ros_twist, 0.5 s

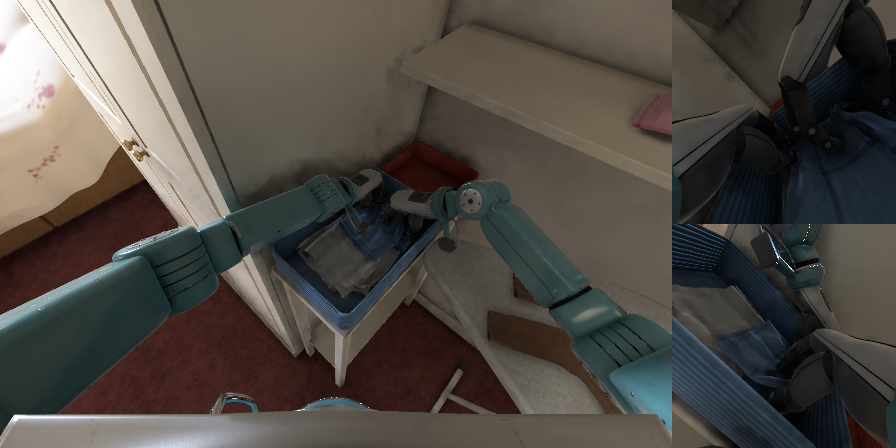R 521 -141 857, 9 10 -99, 63 76 14, 33, tips 15 23 124, 21 70 126, 4 71 125. L 598 -92 857, 25 -25 -94, -76 55 -35, 0, tips 19 -45 123, 20 -58 124, 5 -47 124. Base. Head 0 54. Camera 118 0 1427, 58 0 -81, 0 -100 0

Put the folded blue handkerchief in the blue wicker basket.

right_twist: {linear: {x: 0.006, y: 0.006, z: -0.001}, angular: {x: 0.04, y: -0.03, z: 0.00}}
right_gripper: {position: 0.017}
right_thumb: {thumb_x: 0.000, thumb_y: 0.011, thumb_z: 0.000}
right_index: {index_x: 0.000, index_y: -0.017, index_z: 0.000}
right_middle: {middle_x: 0.000, middle_y: -0.015, middle_z: 0.000}
left_twist: {linear: {x: 0.000, y: 0.000, z: 0.000}, angular: {x: 0.00, y: 0.00, z: 0.00}}
left_gripper: {position: 0.000}
left_thumb: {thumb_x: 0.000, thumb_y: 0.000, thumb_z: 0.000}
left_index: {index_x: 0.000, index_y: 0.000, index_z: 0.000}
left_middle: {middle_x: 0.000, middle_y: 0.000, middle_z: 0.000}
cmd_vel: {linear: {x: 0.000, y: 0.000}, angular: {z: 0.000}}
head: {pan: 0.00, tilt: 0.00}
